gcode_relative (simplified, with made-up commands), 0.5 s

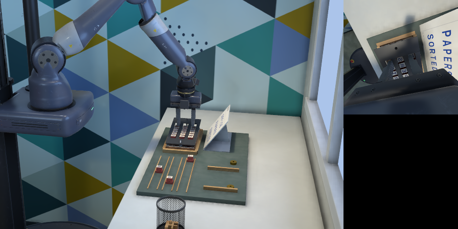R 505 205 77, 1 9 -100, 100 0 1, 43. Base. Camera 736 -1555 785, -15 92 -36, 99 17 2

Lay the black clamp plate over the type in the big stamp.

G91 G1 X-0.3 Y0.5 Z-2.0 A-0.5 B0.0 C0.1 S52.9
